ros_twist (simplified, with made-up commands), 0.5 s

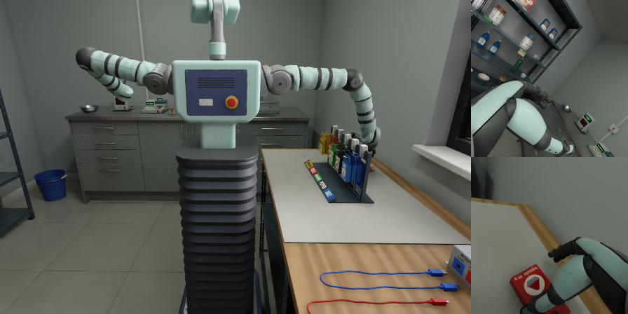R 215 -727 62, 31 17 -93, 55 -83 3, 81, tips 13 -9 104, 18 85 106, 3 86 105. L 459 596 392, 100 0 -1, 0 -100 -1, 65, tips 13 0 104, 18 -78 105, 3 -78 105. Base. Camera -1145 -86 538, 94 1 -33, 1 -100 0

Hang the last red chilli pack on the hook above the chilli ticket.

right_twist: {linear: {x: 0.003, y: 0.000, z: -0.058}, angular: {x: 0.01, y: -0.01, z: -0.02}}
right_gripper: {position: 0.070}
right_thumb: {thumb_x: 0.000, thumb_y: 0.016, thumb_z: 0.002}
right_index: {index_x: 0.000, index_y: -0.008, index_z: 0.000}
right_middle: {middle_x: 0.000, middle_y: -0.010, middle_z: 0.000}
left_twist: {linear: {x: 0.000, y: 0.000, z: 0.000}, angular: {x: 0.00, y: 0.00, z: 0.00}}
left_gripper: {position: 0.066}
left_thumb: {thumb_x: 0.000, thumb_y: 0.000, thumb_z: 0.000}
left_index: {index_x: 0.000, index_y: 0.000, index_z: 0.000}
left_middle: {middle_x: 0.000, middle_y: 0.000, middle_z: 0.000}
cmd_vel: {linear: {x: 0.000, y: 0.000}, angular: {z: 0.000}}
